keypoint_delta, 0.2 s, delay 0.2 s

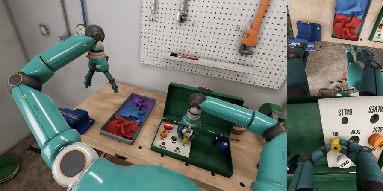R 255 605 538, -1 100 0, -93 -1 36, 17, tips 0 -17 145, 12 17 146, -12 17 146. L -180 368 613, 0 100 0, 96 0 -29, 126, tips 0 75 145, 12 -74 147, -12 -74 147. Base. Camera 665, 3 55 83, 100 -5 0

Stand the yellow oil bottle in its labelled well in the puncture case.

R500503500487499505513499495t500506498i500496499m500494498 B500500500
